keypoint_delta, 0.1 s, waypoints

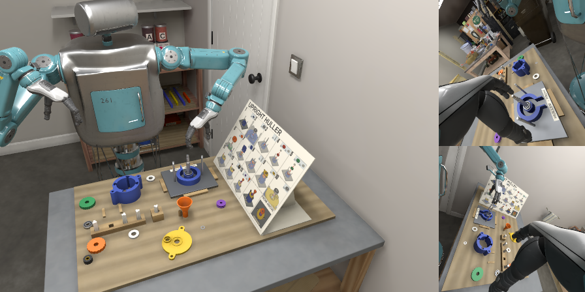R -510 522 939, 0 100 0, 98 0 -20, 96, tips 15 -12 123, 21 106 124, 4 106 125. L -72 700 1089, -2 100 -1, 73 2 68, 82, tips 15 2 124, 24 -96 125, 6 -95 125. Base. Camera 881, 1 55 83, 100 -1 0

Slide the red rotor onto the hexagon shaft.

R500499500499501501499501500 L537484565482499498520500502t500489501i500508501m500507500
